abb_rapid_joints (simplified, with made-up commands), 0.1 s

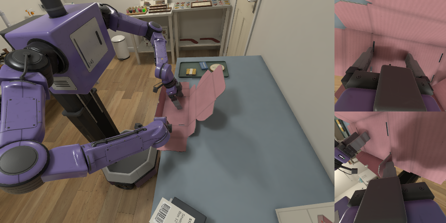R joints 60 65 88 106 -47 -53 25, 412 -154 45, -7 71 -70, 6 -70 -71, 0. L joints 61 29 88 103 -112 -92 109, 475 45 19, 35 0 -93, 0 -100 0, 94. Torso joints 775. Base. Camera 545 -588 623, -16 66 -73, 99 13 -10
T_ROB_R: MoveAbsJ [60.0,65.4,88.3,106.3,-47.4,-53.1,24.5], v10, fine, tool0;
T_ROB_R: g_MoveTo 0.0;
T_ROB_L: MoveAbsJ [61.1,28.6,88.2,103.1,-111.9,-92.0,108.6], v10, fine, tool0;
T_ROB_L: g_MoveTo 93.6;
Set_torso [774.6];
Set_base [0.0,0.0,0.0];

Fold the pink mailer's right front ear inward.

T_ROB_R: MoveAbsJ [61.4,61.3,87.8,106.7,-51.3,-51.1,30.1], v200, fine, tool0;
T_ROB_L: MoveAbsJ [60.4,28.4,87.8,101.9,-112.3,-90.6,107.1], v50, fine, tool0;
T_ROB_L: g_MoveTo 93.7;
Set_base [-0.1,0.0,0.0];
